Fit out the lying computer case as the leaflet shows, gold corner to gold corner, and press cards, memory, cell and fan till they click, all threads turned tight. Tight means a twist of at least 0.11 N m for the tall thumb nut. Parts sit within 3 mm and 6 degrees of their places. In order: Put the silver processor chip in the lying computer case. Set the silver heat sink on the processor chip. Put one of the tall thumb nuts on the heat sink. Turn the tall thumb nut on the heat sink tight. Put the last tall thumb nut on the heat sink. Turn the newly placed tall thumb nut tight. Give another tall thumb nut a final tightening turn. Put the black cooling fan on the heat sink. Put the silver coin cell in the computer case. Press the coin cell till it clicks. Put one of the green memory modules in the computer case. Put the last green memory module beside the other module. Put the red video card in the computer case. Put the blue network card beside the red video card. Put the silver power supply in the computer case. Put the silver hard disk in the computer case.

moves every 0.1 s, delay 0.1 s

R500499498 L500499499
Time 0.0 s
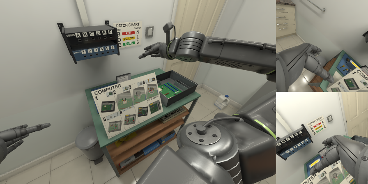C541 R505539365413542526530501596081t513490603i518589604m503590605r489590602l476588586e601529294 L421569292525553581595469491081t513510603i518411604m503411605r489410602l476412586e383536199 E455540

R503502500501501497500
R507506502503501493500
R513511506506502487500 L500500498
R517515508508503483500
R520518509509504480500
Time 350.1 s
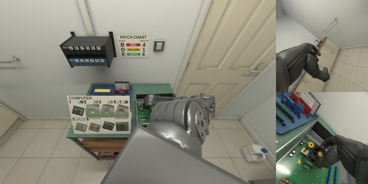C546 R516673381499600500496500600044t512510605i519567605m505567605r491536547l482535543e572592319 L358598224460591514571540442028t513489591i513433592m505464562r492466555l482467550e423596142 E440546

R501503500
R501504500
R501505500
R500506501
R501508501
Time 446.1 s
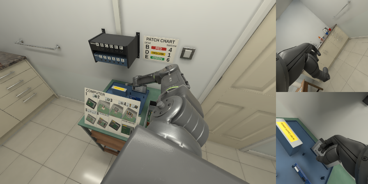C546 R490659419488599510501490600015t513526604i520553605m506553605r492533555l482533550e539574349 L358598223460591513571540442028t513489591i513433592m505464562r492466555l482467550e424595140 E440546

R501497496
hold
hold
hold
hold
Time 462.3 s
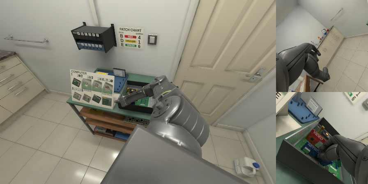C546 R479676393503599516519484597000t512533604i520543605m506542606r491536547l482535543e529588345 L358598224460591513571540442028t513489591i513433592m505464562r492466555l482467550e424596142 E440546

Rt500503499i500499500m500498499
R501496499t500499500i501500500m501500500
R501495499i500501500m501501500
R500494499t500499499i500502499m500502499
R500493499t500498499i500503499m500503499
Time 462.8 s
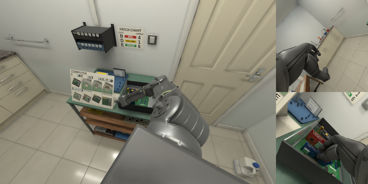C546 R479675394503599516519484597001t512531605i520544605m506544606r491536547l482535543e529587346 L358598224460591514571540442028t513489591i513433592m505464562r492466555l482467550e424596142 E440546

R501490500t500495500i500507500m500507500r500499501l500499501
R504483508498500502500t500494500i500508500m500509500r500499504
R508474517497501504500t500497501i500506501m499506500r500499503l500498504
R512464528495504507500r500499505l500499503
R515456534495507507500r500499504l501499505
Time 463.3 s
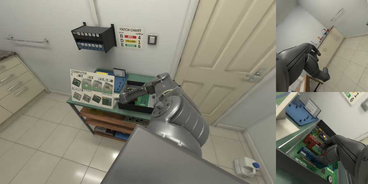C546 R481668397501599514520487597015t512525605i520552605m506553605r491535550l482534545e534581348 L358598224460591514571540442028t513489591i513433592m505464562r492466555l482467550e424596142 E440546

R517451538494510507500r500499504
R517450539495512505500i499500500r500500502l501500503
R516454534496513503500r500500501
R513460527498512501500r500500501l500500501
R508474515499508500500
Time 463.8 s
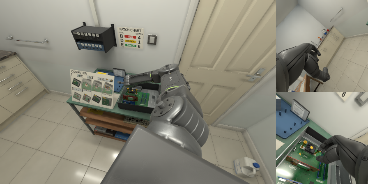C546 R487649413494600507536496593015t512526605i520553606m505553605r491534555l482533550e538571350 L358598224460591514571540442028t513489591i513433592m505464562r492466555l482467550e423596142 E440546

R504486507
hold
R501499499500500500500
hold
hold
Rt500496500i501505501m500502500r500500501
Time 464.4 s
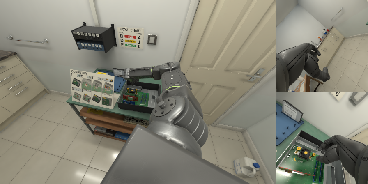C546 R488644416495600506541497591015t512526605i520553606m505553605r491534556l482533550e538571350 L358598224460591513571540442028t513489591i513433592m505464562r492466555l482467550e423596142 E440546

Rt500485501i500517502m500511502r500498510l501499503
Rt500473501i499526501m499524502r499508532l501500521
Rt500470498i498529497m498528500r497535544l497520538
Rt500478497m498522499r498557532l493549533
Ri499510497m499514498r499543513l494549514
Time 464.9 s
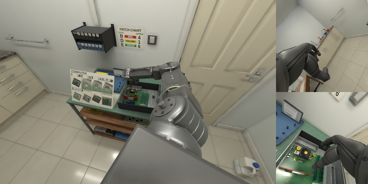C546 R488644416495600506541497591078t512494605i518586605m504582607r489565602l479553591e538571350 L358598224460591513571540442028t513489591i513433592m505464562r492466555l482467550e423596142 E440546

Rr500524500l497534496
Rr500509499l500511495
Rl500507497
Rm500501500 B503499501
B508496502
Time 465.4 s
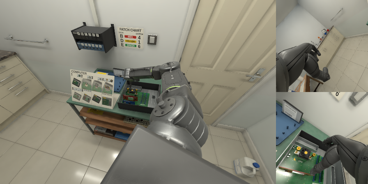C546 R488644416495600506541497591081t512489603i518589604m503589605r489590602l476587586e538571351 L358598224460591514571540442028t513489591i513433592m505464562r492466555l482467550e423596142 E440546

B516493504
B524489507
B531486509
B537483510
B543481512
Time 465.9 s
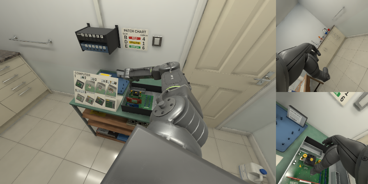C546 R488644416495600506541497591081t512489603i518589604m503590606r489590602l477586587e537571351 L357598224460591514571540442028t513489591i513433592m505464562r492466555l482467550e423596143 E440546

B549479514
B553477515
B556475515
B559473516
B562473517
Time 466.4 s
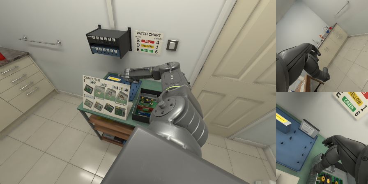C546 R488644416495600506541497591081t512489603i518589604m503590606r489590602l477586587e538571351 L358598224460591514571540442028t513489591i513433592m505464562r492466555l482467550e423596142 E440546

B563473518
B563473518
R500498498 B561473518
B560473517
B557474516
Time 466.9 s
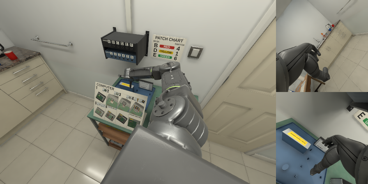C546 R488644416495600506541497591081t512489603i518589604m503590606r489590602l477586587e538571350 L358598224460591513571540442028t513489591i513433592m505464562r492466555l482467550e424596142 E440546

B554476515
B549478514
B544481512
B538483510
B532486509
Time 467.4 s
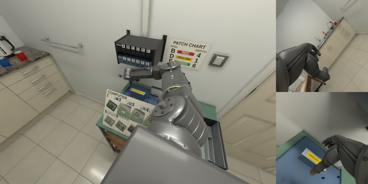C546 R489644415495600506541497591081t512489603i518589604m503590606r489590602l477587587e539570349 L358598224460591513571540442028t513489591i513433592m505464562r492466555l482467550e424596141 E440546

B525488507
B518492505
B511495503
hold
hold
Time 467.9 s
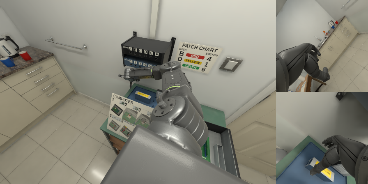C546 R489644415495600506541497591081t512489603i518589604m503590606r489590602l477587587e539570349 L358598223460591513571540442028t513489591i513433592m505464562r492466555l482467550e424596141 E440546

hold
hold
hold
hold
hold
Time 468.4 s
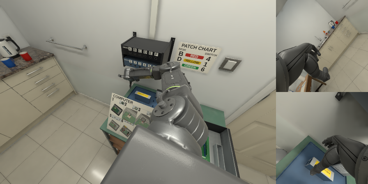C546 R488644416495600506541497591081t512489603i518589604m503590606r489590602l477587587e538571350 L358598224460591513571540442028t513489591i513433592m505464562r492466555l482467550e423596142 E440546

hold
hold
hold
hold
hold
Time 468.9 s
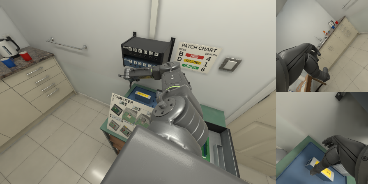C546 R488644416495600506541497591081t512489603i518589604m503590606r489590602l477587587e538571350 L358598224460591514571540442028t513489591i513433592m505464562r492466555l482467550e423596142 E440546

hold
hold
hold
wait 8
R501500499t500502501i500498501m500499500r500499500l500499500
R504505498501500500500t500511502i500489502m500494500r500494500l500495503
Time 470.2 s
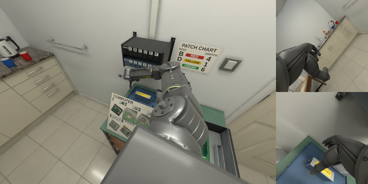C546 R488644416495600506541497591081t512489603i518589604m503590606r489590602l477586587e538571350 L358598224460591514571540442028t513489591i513433592m505464562r492466555l482467550e423596142 E440546

R509511497502500499500t500516501i500484501m500488499r500489500l500491504
R515518495503500498500t500511501m500489500r500489500l500490504
R520522493504501497500i500498499m500489500r500489500l500496502
R524525492505501496500t501502499i500497500m500495500r500496500l500496501
R526526491505502496500t500502498m500495500r500496500l500498500
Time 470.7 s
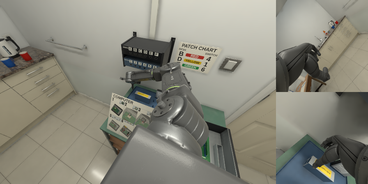C546 R493650415497599510541492591058t512504606i518575605m504575605r489575602l477576591e540572349 L358598224460591514571540442028t513489591i513433592m505464562r492466555l482467550e423596142 E440546

R528525490505502495500t500497499i500496500m500499500
R529524488505503495500t500503500i500495500m500496500
R528521488505503494500t500502500i499500500m500499500
R526518489505503494500t500505500i500499500m500499500
R521514491504503495500t500501500i500502500m500501500
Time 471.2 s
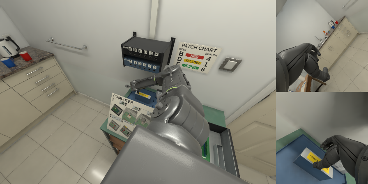C546 R505661411505598517543482588051t513507605i518570605m504571605r489573602l477571593e542575348 L358598224460591513571540442028t513489591i513433592m505464562r492466555l482467550e423596142 E440546

R516511493503502496500
R510506495
Ri500501500
R502500498
hold
